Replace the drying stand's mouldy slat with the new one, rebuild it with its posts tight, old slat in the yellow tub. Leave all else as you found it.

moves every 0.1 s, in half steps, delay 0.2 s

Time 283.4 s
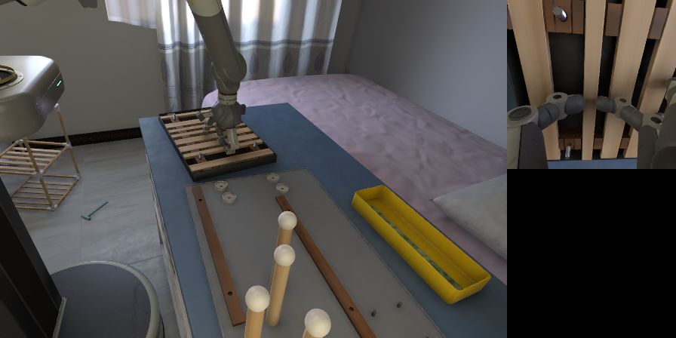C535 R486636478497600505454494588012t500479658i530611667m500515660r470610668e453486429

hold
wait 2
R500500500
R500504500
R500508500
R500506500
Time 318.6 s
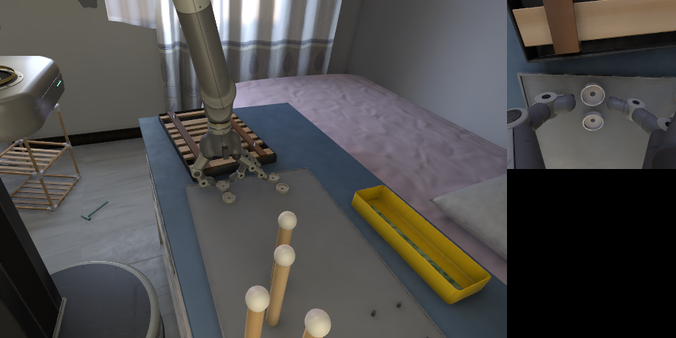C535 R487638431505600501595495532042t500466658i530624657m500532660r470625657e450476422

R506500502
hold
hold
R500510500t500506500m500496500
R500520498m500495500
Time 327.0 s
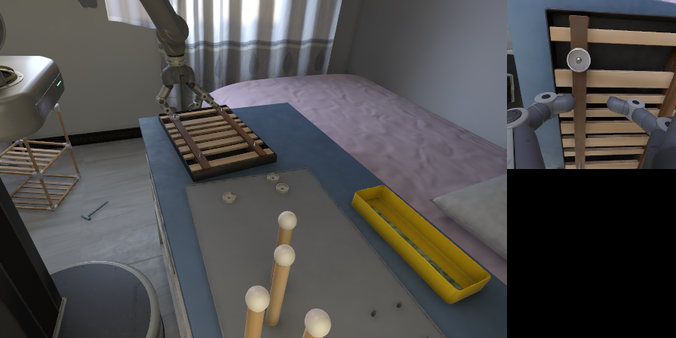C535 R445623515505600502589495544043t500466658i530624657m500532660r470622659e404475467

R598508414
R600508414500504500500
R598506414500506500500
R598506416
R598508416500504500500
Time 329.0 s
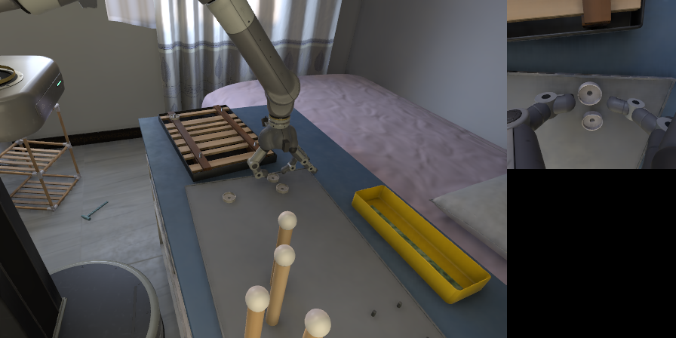C535 R527638445504600502594495533043t500466658i530624657m500532660r470622660e458496428

R498506502t500506500m500495500
R498516502500502498500t500506500
R500518502t500505500m500495500
Rt500503500m500495500
Rm500495500
Rt500501501m500499500
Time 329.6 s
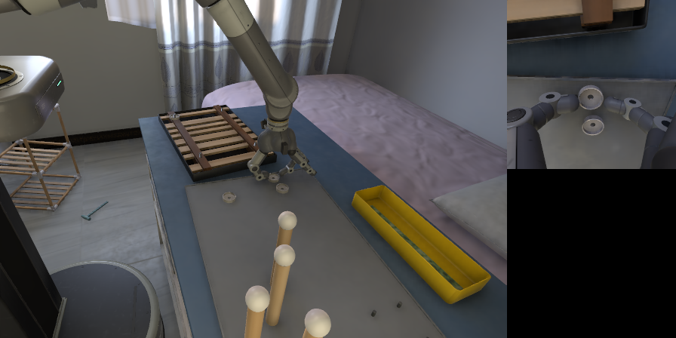C535 R527640445505600502595495532032t500472657i530624657m500527660r470621660e459498428

Rt500502501m500501500
Rt500502501
Rt500503501
Rt500503501
R500502500
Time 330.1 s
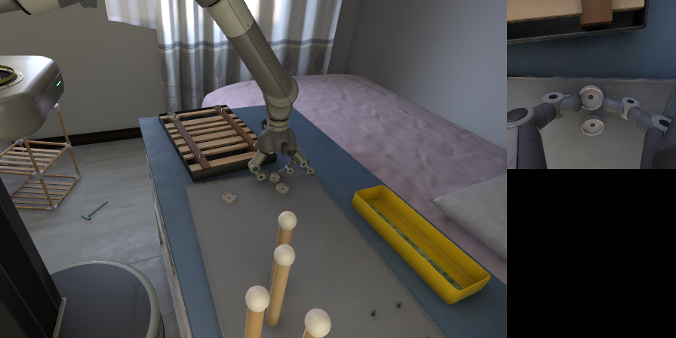C535 R527640445505600502595495532027t500475657i530624657m500525660r470621660e459498429

R500500500t500502501
R500496500t500502501
R500492500
R500492500t500503500
hold
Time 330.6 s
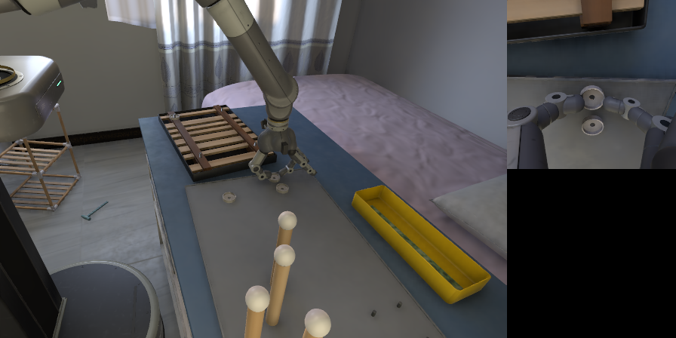C535 R527640445505600502595495532024t500479658i530624657m500526661r470621660e459498429

Rt500502500
Rt500502500
Rt500502500
Rt500502500
Rt500487500m500503499r500503497
Rt500483501m500506499
Rm500506500
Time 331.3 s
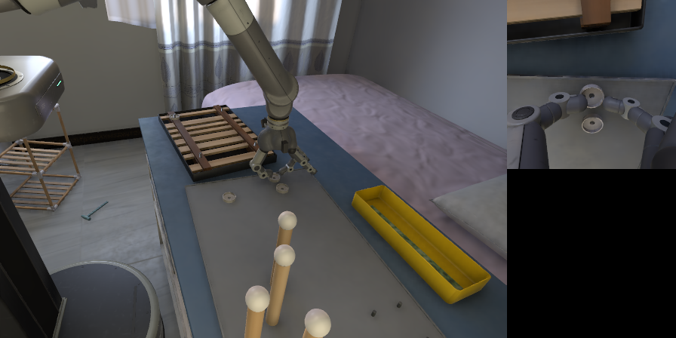C535 R527639445505600502595494532020t500483658i530624657m500526661r470621660e458497428

Rt500492500r500503497
hold
Rr500503497
Rt500499500r500503497
Rr500503497
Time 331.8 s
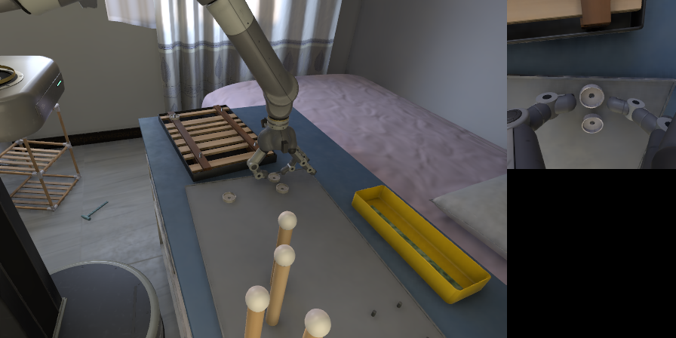C535 R527639445505600502595494532042t500467658i530624657m500532660r470619662e458497428

R500498500r500503497
R500492500
R500490500
hold
Rr500506495
hold
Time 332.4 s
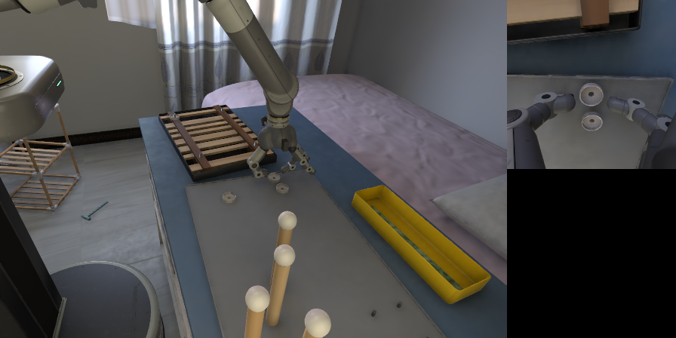C535 R527637445505600502595494532043t500466658i530624657m500532660r470616665e458496428

hold
R500494498r500505496
R500490498r500505496
R500498500r500505496
R500508500r500504496
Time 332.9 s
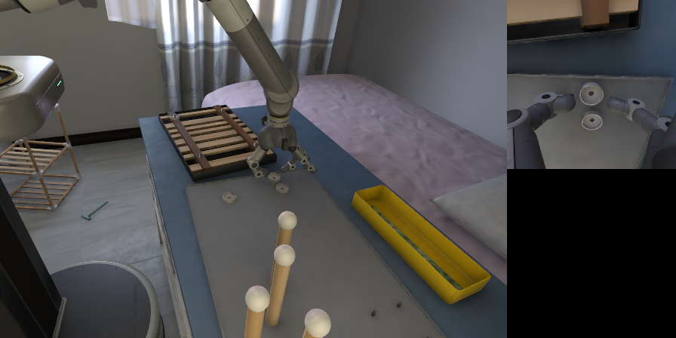C535 R527637445505600502595494532043t500466658i530624657m500532660r470620661e458495428

R500508500
Rr500503497
hold
Rr500505496
R500502500t500506500m500496500r500503497
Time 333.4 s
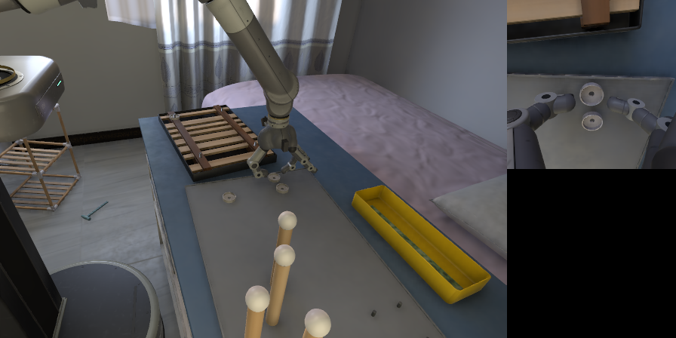C535 R527637445505600502595494532043t500466658i530624657m500532660r470622660e458496428

R504512502m500495500
R506522502498498502500t500506500m500495500
Rt500504500m500495500
R502504500m500495500
Rt500499500m500499500
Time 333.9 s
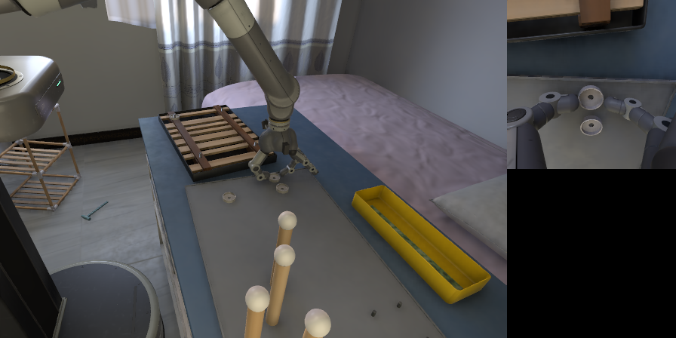C535 R527640445504600501594495533034t500471658i530624657m500528660r470624657e459499429

Rt500499499i500498502m500498499r500498502
Ri500495504r500494505
Rt500501499i500494505m500497499r500493506
Ri500493505r500492506
Ri500495504r500492506
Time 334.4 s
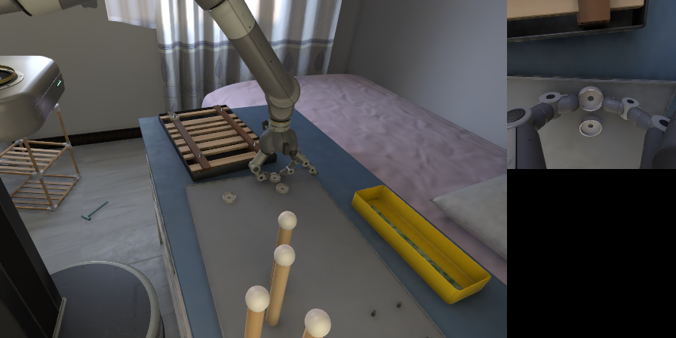C535 R528641445504600501594496533030t500471658i530622659m500525660r470623659e459499429

Rt500502499i500495504
Ri500496503m500497499r500496503
R500498500i500495504
R500496500t500502500r500498501
R500492500
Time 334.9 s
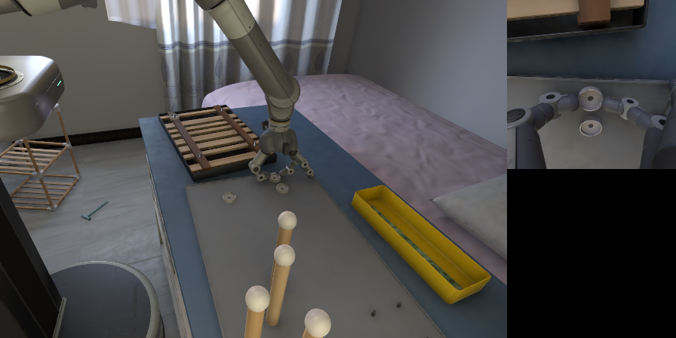C535 R528641445504600501594496533030t500471658i530614665m500524660r470612667e459499429

R500490500
hold
R500498500
hold
hold
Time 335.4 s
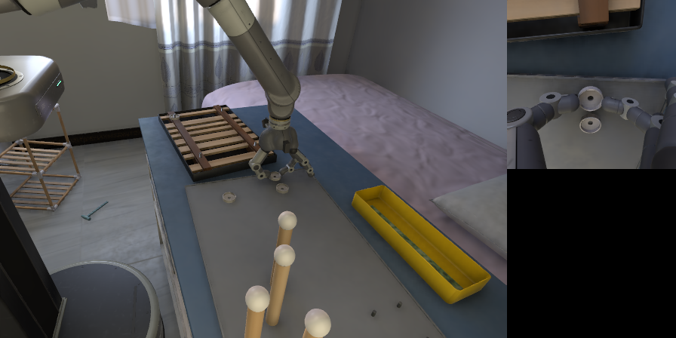C535 R528639446504600501594495533030t500471658i530611668m500524660r470610668e459498429

R500490500
R498478502
R496458508
R492448520
R481452540
R469464561500498500500
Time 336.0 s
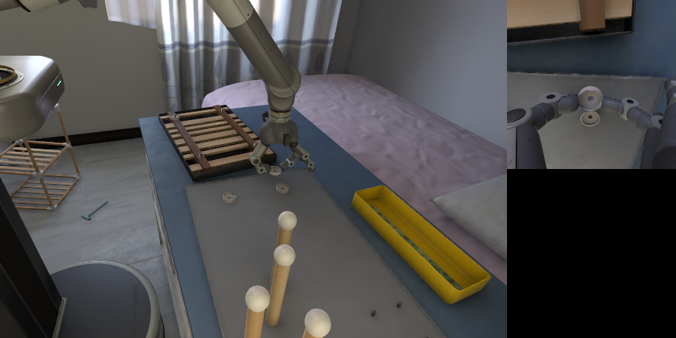C535 R527634446505600501594495533030t500471658i530611668m500524660r470610668e457494429

R458478585500496500500
R452488601500496500500
R450494607500496500500
R448494607500494500500
R448492607
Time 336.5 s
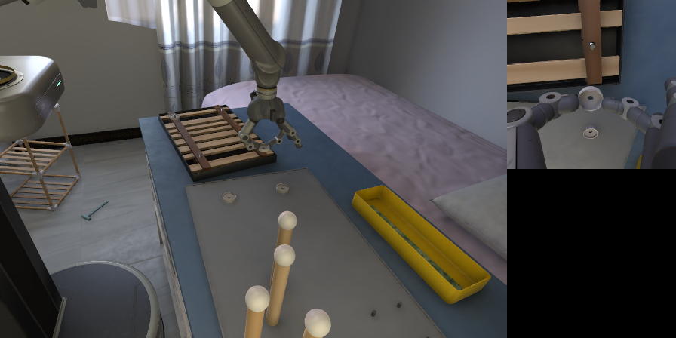C535 R518625465505600502594495535030t500471658i530611668m500524660r470610668e449487438

R448492607500496502500
R448492607500494502500
R450492607
R450492607502496500500
R448492605502496500500
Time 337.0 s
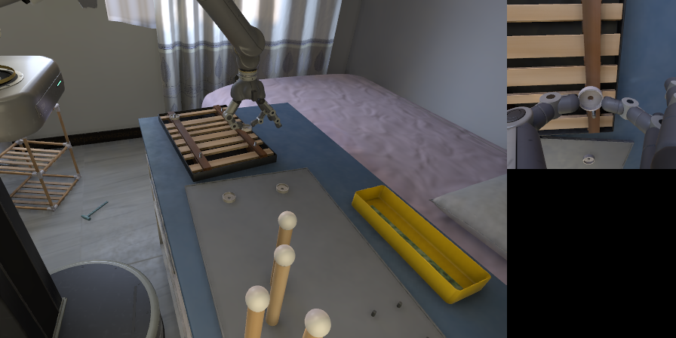C535 R504623495504600501592496539030t500471658i530611668m500524660r470610668e438489453

R448492605500496500500
R450492607500494498500
R450494607
R452492603502496500500
R456496589502496500500
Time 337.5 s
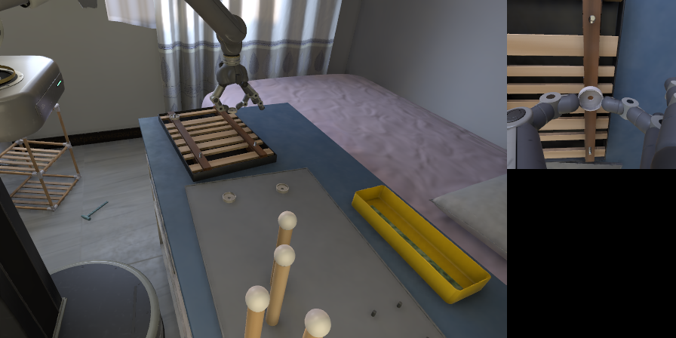C535 R488621527505600502590495543030t500471658i530611668m500524660r470610668e428496466

R462506573
R475524551500498500500
R485538532
R494536514502498500500
R498524504
